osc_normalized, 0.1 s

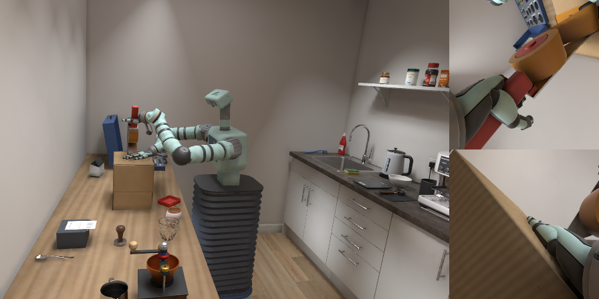R 531 1 204, 43 17 -89, 83 31 46, 25, tips 46 87 63, 23 120 81, 4 129 86. L 602 -1 458, 97 -13 -21, 13 99 -2, 0, tips 2 -16 103, 16 -29 69, 4 -27 66. Base. Camera 635 1809 733, -31 -92 -21, -95 30 9

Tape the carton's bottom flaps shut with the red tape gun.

[-0.088, -0.001, 0.064, -0.011, 0.015, -0.027, 0.41, 0.000, 0.000, 0.000, 0.000, 0.000, 0.000, 0.000, 0.000, 0.000, 0.002, 0.002, -0.001, 0.000, 0.000, 0.000, 0.99, 0.000, 0.000, 0.000, 0.000, 0.000, 0.000, 0.000, 0.000, 0.000, 0.000, 0.000, 0.000]
